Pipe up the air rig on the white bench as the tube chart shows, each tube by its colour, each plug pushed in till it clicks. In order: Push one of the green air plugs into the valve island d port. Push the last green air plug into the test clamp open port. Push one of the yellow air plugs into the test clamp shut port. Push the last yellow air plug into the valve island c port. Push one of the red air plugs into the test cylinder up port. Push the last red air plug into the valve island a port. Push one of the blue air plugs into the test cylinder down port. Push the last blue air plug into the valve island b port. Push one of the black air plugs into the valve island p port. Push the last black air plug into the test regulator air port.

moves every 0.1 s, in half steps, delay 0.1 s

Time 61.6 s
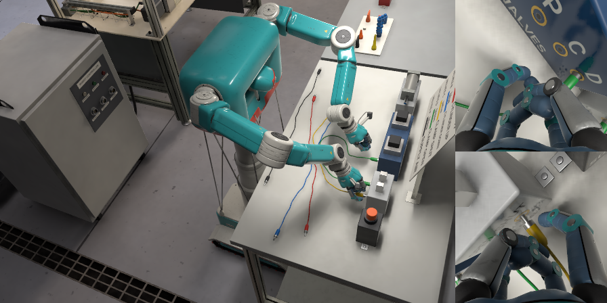C548 R565842481548585478423553536000t500516598i520500624m500484575r480500623e492749465 L582843536553584485581445477000t500484598i510500624m500515575r502500616e566763606

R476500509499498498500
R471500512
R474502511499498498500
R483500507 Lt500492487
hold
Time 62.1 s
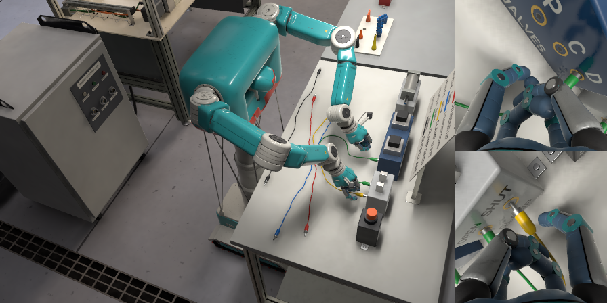C548 R560843483550584477424555534000t500515597i520500624m500484575r480500623e490749463 L581843536553584485581445477000t500485598i510500624m500515575r502500616e566763606

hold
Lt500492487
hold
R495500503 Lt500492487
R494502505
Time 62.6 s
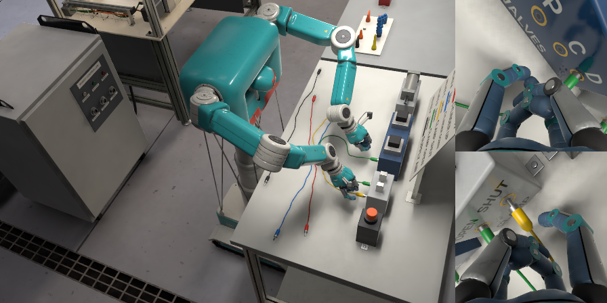C548 R559843483550584477424555534000t500516598i520500624m500484575r480500623e490750463 L582843536553584485581445477000t500484598i510500624m500515575r502500616e566763606

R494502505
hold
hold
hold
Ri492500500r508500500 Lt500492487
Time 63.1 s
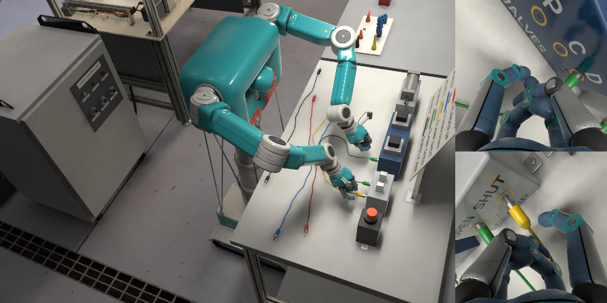C548 R559843484550584477424555534000t500515597i520500624m500484575r480500623e490750463 L582843536553584485581445477000t500484598i510500624m500515575r502500616e566763606

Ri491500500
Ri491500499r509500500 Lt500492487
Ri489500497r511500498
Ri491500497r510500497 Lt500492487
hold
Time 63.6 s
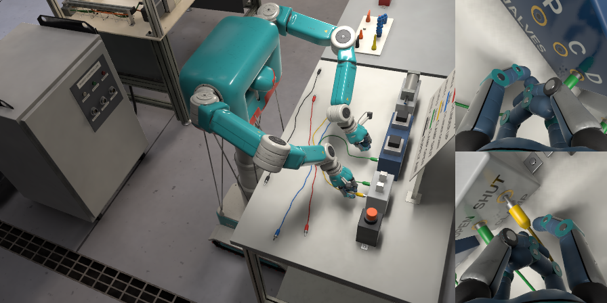C548 R559843484550584477424555534000t500516598i509500623m500484574r491500623e490750463 L582843536553584485581445477000t500484598i510500624m500515575r502500616e566763606

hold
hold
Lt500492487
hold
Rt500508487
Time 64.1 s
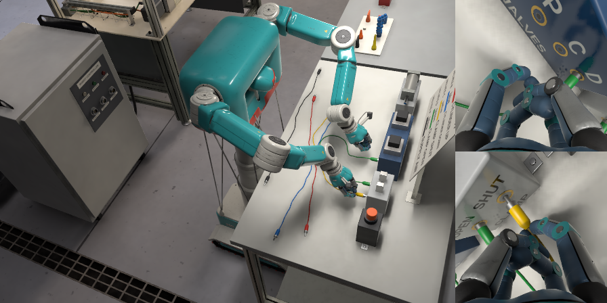C548 R559843484550584477424555534000t500515597i507500622m500485575r492500623e490750463 L582843536553584485581445477000t500484598i510500624m500515575r502500616e566763606

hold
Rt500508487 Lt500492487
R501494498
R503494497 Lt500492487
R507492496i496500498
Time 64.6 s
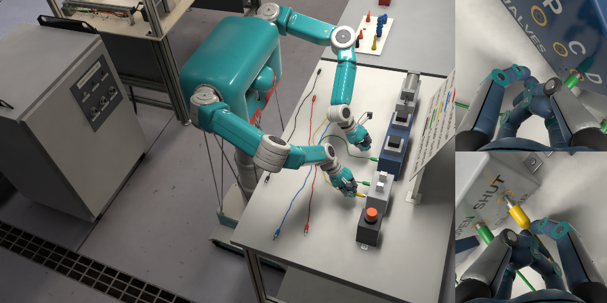C548 R559843484550584477423555534000t500516598i507500622m500485575r492500623e490750463 L582843536553584485581445477000t500484598i510500624m500515575r502500616e566763606

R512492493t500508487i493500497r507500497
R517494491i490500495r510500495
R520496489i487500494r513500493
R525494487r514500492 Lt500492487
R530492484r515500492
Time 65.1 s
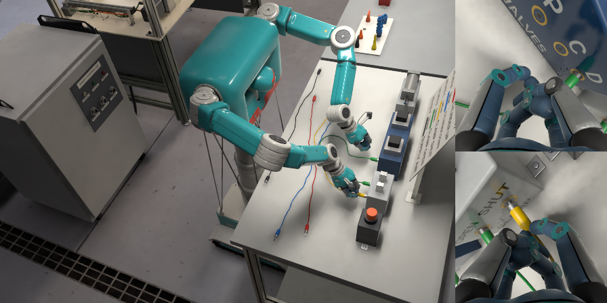C548 R561843483549584478423554534000t500516597i507500622m500485575r493500623e491750464 L581843536553584485581445477000t500484598i510500624m500515575r502500616e566763606

R532494485i486500492r515500491
R532494485 Lt500492487
R532494485
Ri496500498r505500498 Lt500492487
R527492487i493500497r508500496
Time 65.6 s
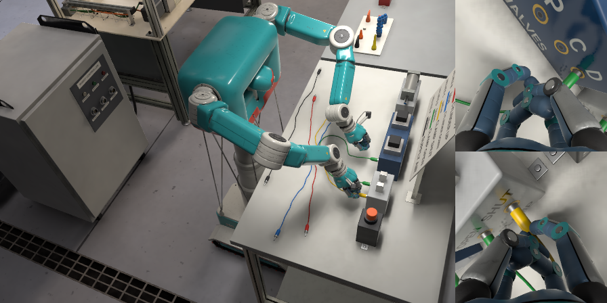C548 R562843482548585478423553535000t500516598i507500622m500485575r493500622e491750465 L581842536553584485580445477000t500484598i510500624m500515575r502500616e565763606

R520492489i490500496r511500495
R507496496i486500494r513500494
R501494498
R496496501i485500491r514500493
R493496502 Lt500492487
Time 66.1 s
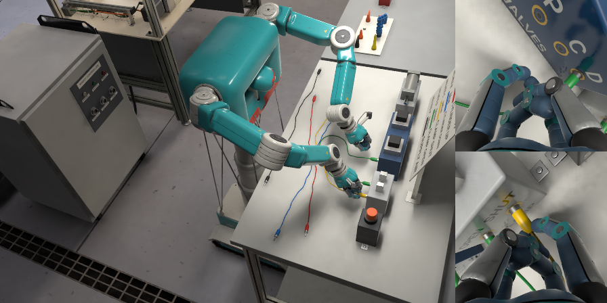C548 R562843482549584477423554534000t500516598i508500624m500484574r491500624e491750464 L581843536553584485581445477000t500484598i510500624m500515575r502500616e566763606

hold
R495496503 Lt500492487
hold
Lt500492487
Rt500508488i508500500r492500500
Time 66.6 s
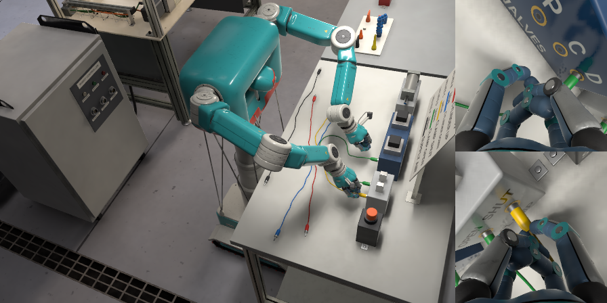C548 R562843482550584477424555534000t500516597i507500623m500485575r492500624e490750464 L582843536552584485581445477000t500484598i510500624m500515575r502500616e566763606

hold
Ri508500500r492500500
Ri508500499r492500499
Ri509500500r491500500 Lt500492487
Ri509500501
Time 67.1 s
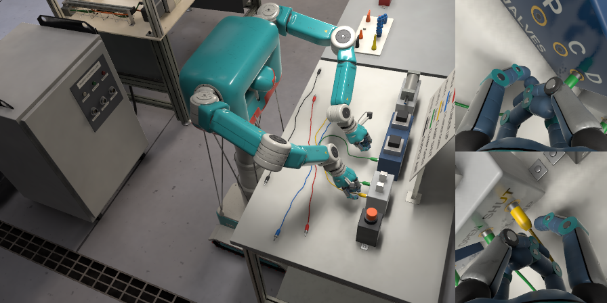C548 R561843482550584477424555534000t500516598i516500622m500485575r483500623e490750464 L582843536553584485581445477000t500484597i510500624m500515575r502500616e566763606

hold
Lt500492487
hold
Lt500492487
hold
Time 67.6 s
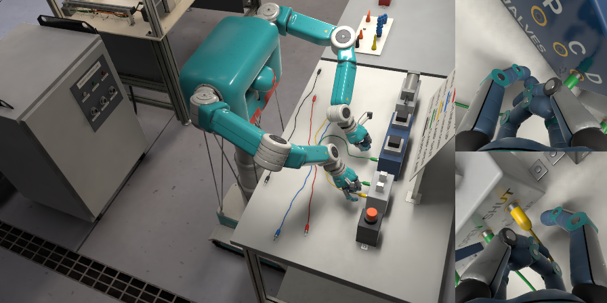C548 R562843482550584477424555534000t500516598i523500623m500484574r477500623e490750464 L582843536553584485581445477000t500484598i510500624m500515575r502500616e566763606

hold
Li508500500r490500507
Lr489500503
Li508500499
Li509500500r491500501
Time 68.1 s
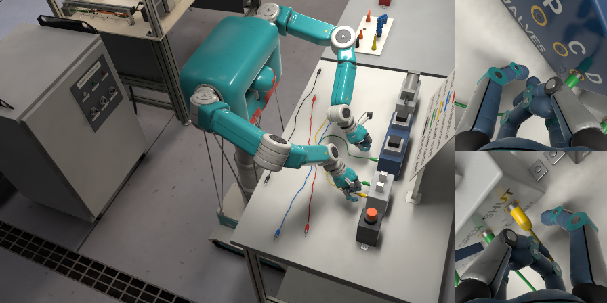C548 R562843482550584477424555534000t500516598i523500623m500484574r477500623e490750464 L582843536552584485581445477000t500484597i516500623m500515575r494500620e566763606

Lr488500503
Lr487500503
Lr488500503
hold
Lr496500501
